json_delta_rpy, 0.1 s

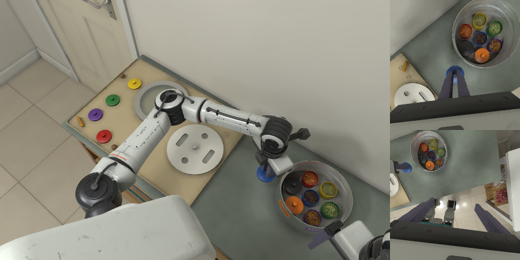R 416 -144 1155, 0 0 -100, 0 -100 0, 128. L 519 172 926, 11 0 -99, -4 -100 -1, 12. Base. Camera 155 -80 1808, 22 48 -85, 89 -46 -3

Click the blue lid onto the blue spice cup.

{"left": {"position": {"x": 15.3, "y": -18.0, "z": 2.7}, "rotation": {"roll": 0.0, "pitch": 0.1, "yaw": -2.9}, "grip": 0.00}}
